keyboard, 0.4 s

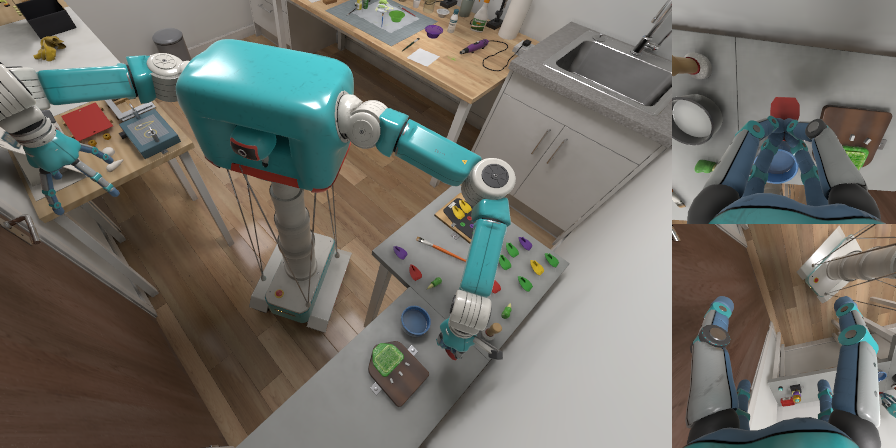R -524 527 448, 0 100 0, 95 0 -31, 126, tips 0 -73 123, 72 0 123, 0 72 123, -72 0 123. L 306 874 202, 10 99 -11, 4 -11 -99, 1, tips 0 6 122, 6 0 123, 0 -8 124, -9 0 123. Base. Camera 965, 1 83 55, 100 -1 0

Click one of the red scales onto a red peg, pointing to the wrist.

L> a9 r28 s6 i1 e9 j1 x1 thumb 0 -1 -1 index -1 0 -1 middle 0 1 -1 ring 1 0 0
